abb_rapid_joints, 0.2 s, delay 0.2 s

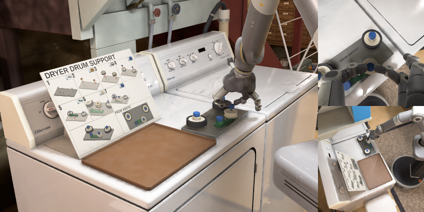R joints -19 29 -25 117 50 8 47, 678 -52 72, 52 -11 -85, -17 -99 2, 16, tips 0 -22 158, 30 97 175, 0 18 160, -30 97 175. Torso joints 798. Camera -501 694 579, 88 -34 -35, -37 -93 -3
MoveAbsJ [-18.9,29.2,-25.2,116.9,50.1,8.4,46.9], vmax, fine, tool0;
g_MoveTo 15.8;
Set_thumb [0.0,-21.5,158.2];
Set_index [30.3,96.7,175.0];
Set_middle [0.0,17.6,160.3];
Set_ring [-30.3,96.6,175.1];
Set_torso [797.6];

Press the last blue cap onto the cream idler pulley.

MoveAbsJ [-14.6,30.5,-20.2,116.4,52.2,5.6,45.5], vmax, fine, tool0;
g_MoveTo 1.3;
Set_thumb [0.0,-17.5,156.1];
Set_index [30.3,96.8,174.9];
Set_middle [0.0,11.6,157.1];
Set_ring [-30.3,96.7,175.0];
